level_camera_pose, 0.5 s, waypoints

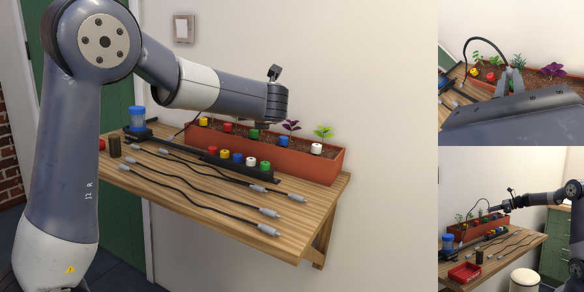R 110 216 788, 4 35 94, 100 -5 -3, 12. Base. Camera 1210, 1 37 93, 100 -4 0
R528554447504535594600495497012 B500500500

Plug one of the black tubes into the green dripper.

R527559450506528596600500494000
